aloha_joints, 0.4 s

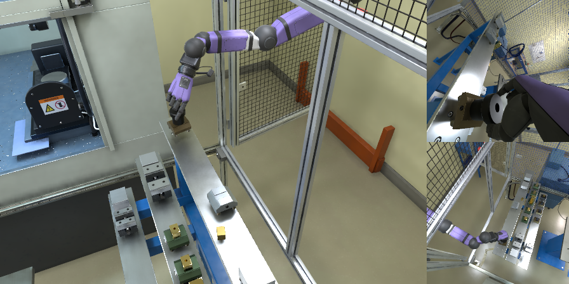R joints 6 62 42 -56 -55 -24, 756 68 282, 42 -18 -89, 38 93 -1, 27, tips 10 13 122, 22 79 123, 7 32 70, -8 29 64, -17 31 57. Torso joints 449. Base. Camera 965 1078 1006, -24 -72 -65, -93 36 -5
[0.111, 1.074, 0.740, -0.977, -0.959, -0.417, 0.29, 0.010, 0.013, 0.122, 0.022, 0.079, 0.123, 0.007, 0.032, 0.070, -0.008, 0.029, 0.064, -0.017, 0.031, 0.057, 0.449, 0.000, 0.000, 0.000]

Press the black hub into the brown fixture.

[0.148, 1.089, 0.693, -0.985, -0.937, -0.451, 0.14, 0.018, 0.049, 0.111, 0.020, 0.039, 0.112, 0.007, 0.032, 0.070, -0.008, 0.029, 0.063, -0.016, 0.031, 0.058, 0.449, 0.000, 0.000, 0.000]
